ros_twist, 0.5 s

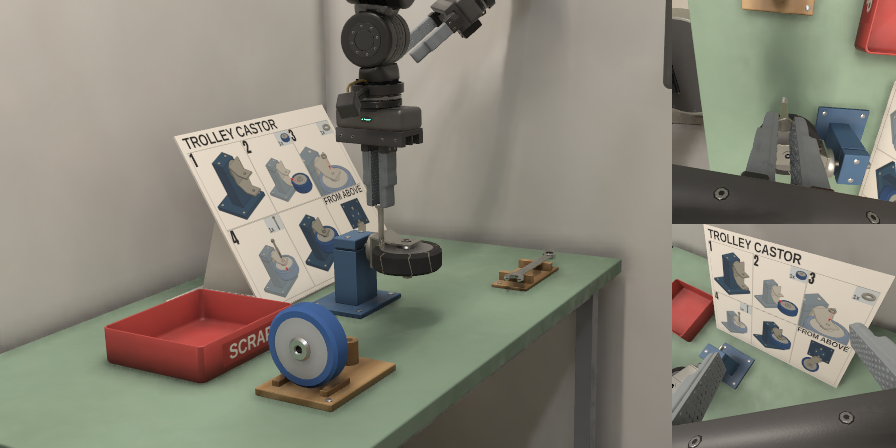R 604 -262 369, 66 40 -63, 55 -84 5, 110. L 502 103 199, 0 0 -100, 97 -26 0, 12. Base. Camera -53 1321 472, 44 -87 -22, -89 -45 -4

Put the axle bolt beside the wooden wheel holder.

right_twist: {linear: {x: 0.000, y: 0.000, z: 0.000}, angular: {x: 0.00, y: 0.00, z: 0.00}}
right_gripper: {position: 0.110}
left_twist: {linear: {x: -0.004, y: 0.151, z: -0.077}, angular: {x: 0.00, y: 0.00, z: -1.91}}
left_gripper: {position: 0.000}
cmd_vel: {linear: {x: 0.000, y: 0.000}, angular: {z: 0.000}}
